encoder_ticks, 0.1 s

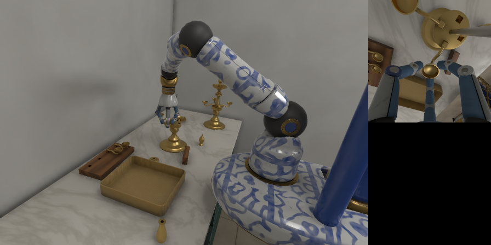R joints -13 52 -56 93 47 60 126, 522 -214 168, 1 -4 -100, -100 6 -1, 34, tips 0 -24 147, 23 13 146, -21 13 147. Torso joints 576. Base. Camera 150 614 555, 30 -87 -39, -93 -36 7
1904,2637,1407,3108,2584,2731,3482,34,0,-24,147,23,13,146,-21,13,147,576,0,0,2048

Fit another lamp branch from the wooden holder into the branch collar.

1904,2637,1407,3108,2584,2731,3482,47,0,-31,147,29,16,146,-27,16,147,576,0,0,2048
